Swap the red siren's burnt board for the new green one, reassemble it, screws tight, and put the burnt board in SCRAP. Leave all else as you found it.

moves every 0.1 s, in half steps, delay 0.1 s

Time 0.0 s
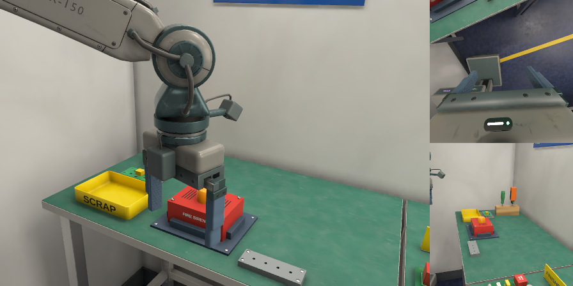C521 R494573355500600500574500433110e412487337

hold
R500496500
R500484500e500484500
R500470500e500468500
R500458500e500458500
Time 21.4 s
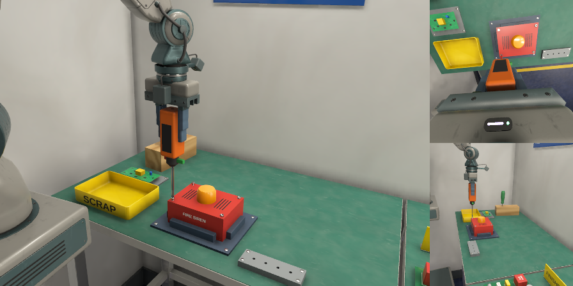C521 R481568430500600500588500452042e425455389

hold
R500518500
R500516500
R500514500
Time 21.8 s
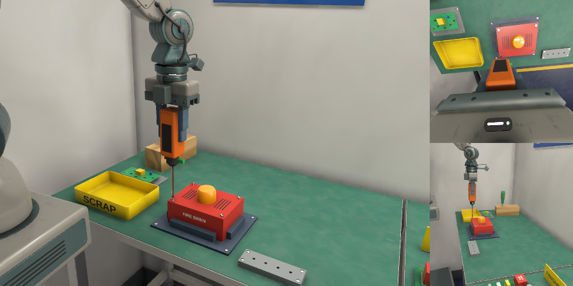C521 R481568430500600500588500452042e425455389

hold
hold
hold
hold
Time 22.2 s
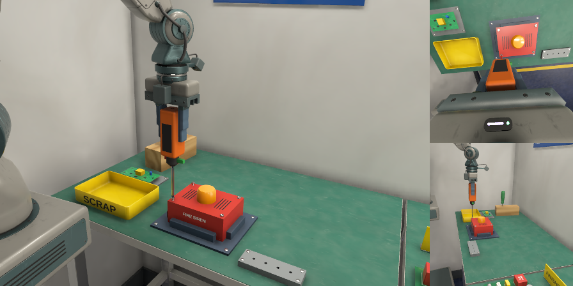C521 R481568430500600500588500452042e425455389

hold
hold
hold
hold
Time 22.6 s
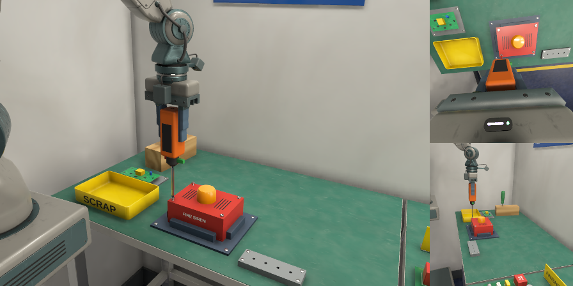C521 R481568430500600500588500452042e425455389

hold
hold
hold
R500508500
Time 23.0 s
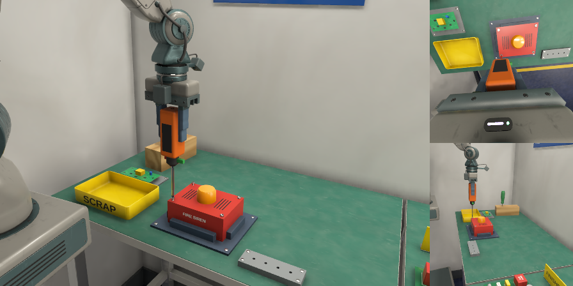C521 R481568430500600500588500452042e425455389

R498502499
R498498499
R501494498
R504490497
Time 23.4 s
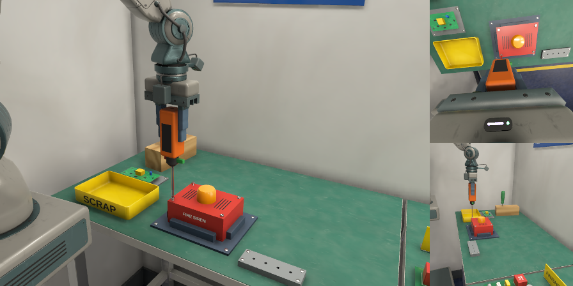C521 R481568430500600500588500452042e425455388

R510486494
R520478488
R532466483
R545448476
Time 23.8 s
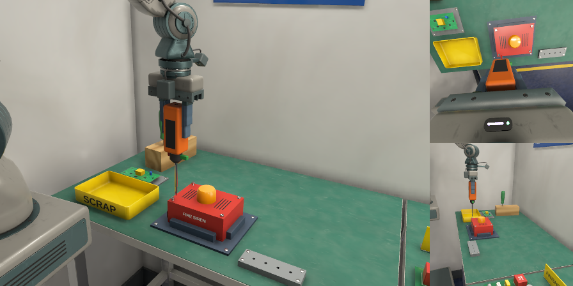C521 R484564428500600500588500452042e424455388

R552438471
R562450465
R572476464
R575510463
